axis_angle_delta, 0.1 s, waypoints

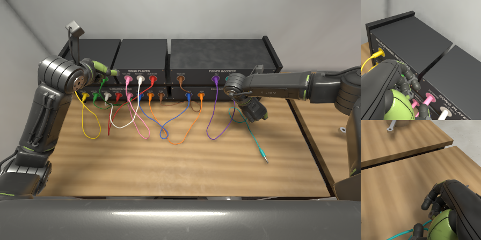R 478 -320 82, 40 -27 -88, -71 -70 -11, 14, tips 17 26 106, 17 68 107, 6 44 74, -10 40 66, -21 39 59. L 526 239 268, 54 -52 -66, -56 -81 18, 15, tips 17 -26 107, 17 -68 108, 6 -44 74, -10 -40 66, -21 -39 59. Base. Head 0 58. Camera 92 1 639, 52 0 -85, 0 -100 0

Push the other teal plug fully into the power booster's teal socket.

right position: -3.9 -0.1 0.0; rotation: -0.07 0.04 -1.00 22.8; gripper: 1.5; thumb: 0.0 0.0 0.0; index: 0.0 0.0 0.0; middle: 0.0 0.0 -0.1; ring: 0.0 0.0 0.0; little: 0.0 0.0 -0.1
left position: 0.0 0.0 0.0; rotation: 0.20 -0.87 0.46 0.6; gripper: 1.6; thumb: 0.0 0.1 0.0; index: 0.0 0.0 0.0; middle: 0.0 0.0 -0.1; ring: 0.0 0.1 0.0; little: 0.0 0.0 0.0
base: 0.0 0.0 0.0
head: 0.4 -0.6
